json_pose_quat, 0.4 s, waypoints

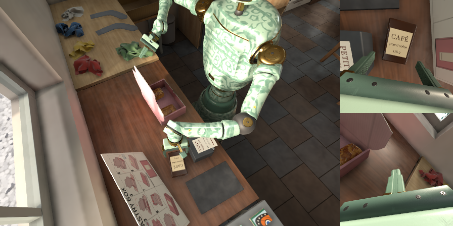R 486 -314 211, 81 15 -57, 55 -55 63, 0. L 601 303 93, 6 16 -99, 94 -33 0, 102. Base. Camera 737 533 950, -23 -45 -86, -86 50 -4
{"right": {"position": [0.486, -0.314, 0.211], "rotation": [0.156, 0.765, 0.448, 0.436], "gripper": 0.000}, "left": {"position": [0.601, 0.303, 0.093], "rotation": [0.047, -0.813, -0.576, -0.069], "gripper": 0.102}, "base": [0.000, 0.000, 0.000]}

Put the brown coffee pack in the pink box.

{"right": {"position": [0.486, -0.315, 0.211]}, "left": {"position": [0.601, 0.301, 0.021], "rotation": [0.045, -0.815, -0.573, -0.073]}}
